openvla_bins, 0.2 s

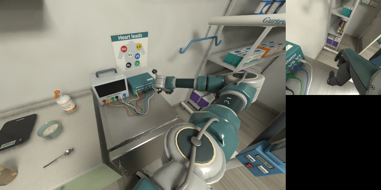R 159 -28 747, -15 44 88, 90 -30 31, 23, tips 16 20 106, 16 73 108, 6 44 74, -10 40 66, -22 39 60. Base. Head -53 44. Camera 1470, 0 -71 -70

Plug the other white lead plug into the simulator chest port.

done
